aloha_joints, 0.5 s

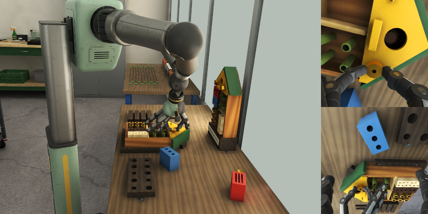R joints 92 79 -123 138 -51 -15 -28, 313 -251 182, 7 30 -95, -97 23 0, 126, tips 0 -75 145, 23 103 129, 0 74 147, -23 103 129. L joints 83 -11 -118 80 -63 0 -10, 411 -105 99, -5 1 -100, 98 -20 -5, 21, tips 0 20 144, 23 -91 139, 0 -19 146, -23 -87 141. Torso joints 903. Base. Camera -209 -1212 659, 41 85 -33, 90 -43 4
[1.446, -0.184, -2.057, 1.390, -1.100, 0.006, -0.178, 0.16, 0.000, 0.020, 0.144, 0.023, -0.091, 0.139, 0.000, -0.019, 0.146, -0.023, -0.087, 0.141, 1.601, 1.384, -2.145, 2.412, -0.882, -0.259, -0.492, 1.00, 0.000, -0.075, 0.145, 0.023, 0.103, 0.129, 0.000, 0.074, 0.147, -0.023, 0.103, 0.129, 0.903, 0.000, 0.000, 0.000]

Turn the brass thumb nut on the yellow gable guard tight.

[1.492, -0.244, -2.122, 1.396, -1.082, 0.030, -1.199, 0.05, 0.000, 0.013, 0.142, 0.023, -0.086, 0.142, 0.000, -0.010, 0.143, -0.023, -0.089, 0.140, 1.604, 1.383, -2.144, 2.414, -0.885, -0.259, -0.488, 1.00, 0.000, -0.075, 0.145, 0.023, 0.103, 0.129, 0.000, 0.074, 0.147, -0.023, 0.103, 0.129, 0.902, 0.000, 0.000, 0.000]
